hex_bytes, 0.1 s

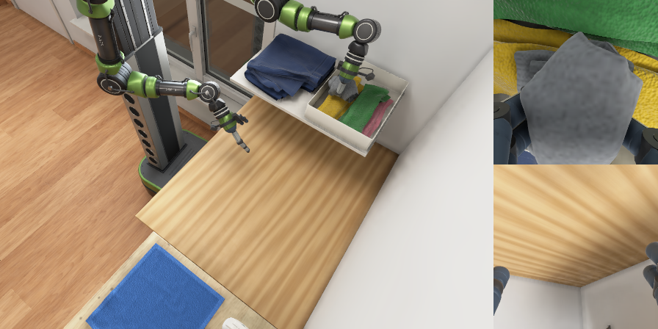R 46 1034 768, 59 81 6, -10 1 99, 125, tips 0 -72 145, 12 71 147, -12 71 147. L 402 843 853, 11 98 18, -49 21 -84, 21, tips 0 20 146, 12 -19 147, -12 -17 147. Base. Camera 1241, 4 85 52, 100 -5 0

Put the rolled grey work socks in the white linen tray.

8008008008008008000198008008008008008008008008007FD8268237DC8037FED83800800800800800800800800800800800800
